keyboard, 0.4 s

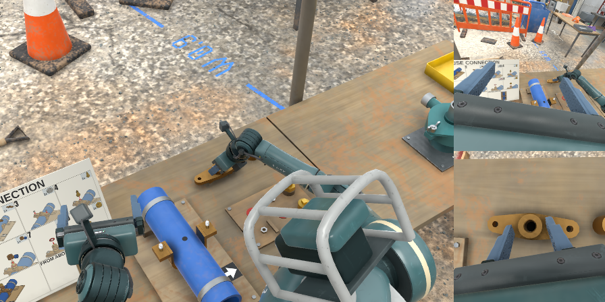R -1 1279 1193, -38 85 36, 67 -1 74, 54. L -211 792 634, -21 29 93, 98 1 22, 110. Base. Camera 1327, 1 71 70, 100 -2 0

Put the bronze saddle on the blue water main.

R> a2 f7 w3
